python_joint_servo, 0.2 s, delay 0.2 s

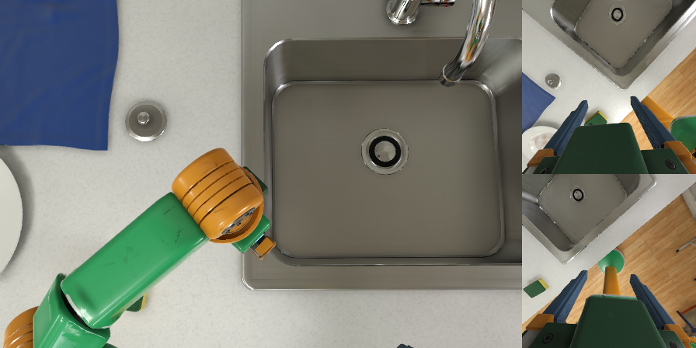R joints 155 -16 -119 49 -15 105 -122, 274 56 1179, 0 0 -100, 0 -100 0, 80. L joints 14 135 4 96 137 -103 7, 249 330 1140, 0 0 -100, 0 -100 0, 80. Torso joints 795. Camera 235 265 1781, 11 12 -99, 70 -71 -1
right.servo_j([2.708, -0.276, -2.070, 0.849, -0.262, 1.835, -2.136])
right.gripper.move(0.080)
left.servo_j([0.246, 2.353, 0.068, 1.671, 2.383, -1.793, 0.121])
left.gripper.move(0.080)
torso.move(0.795)

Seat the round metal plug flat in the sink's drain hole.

right.servo_j([2.707, -0.281, -2.069, 0.842, -0.262, 1.840, -2.136])
left.servo_j([0.337, 2.310, -0.006, 1.729, 2.318, -1.756, 0.154])
left.gripper.move(0.072)
